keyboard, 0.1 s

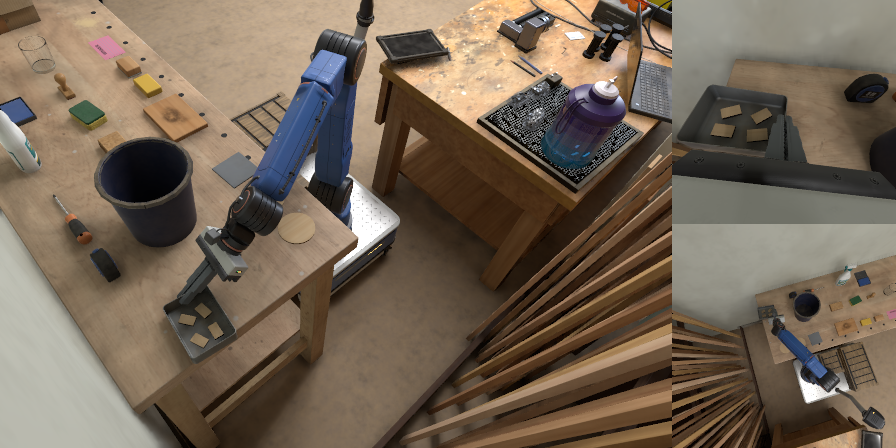R -280 1000 489, -61 65 -45, -60 0 80, 2. Camera 1028, 6 81 58, 100 -7 0

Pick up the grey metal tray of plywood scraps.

> r2 x2
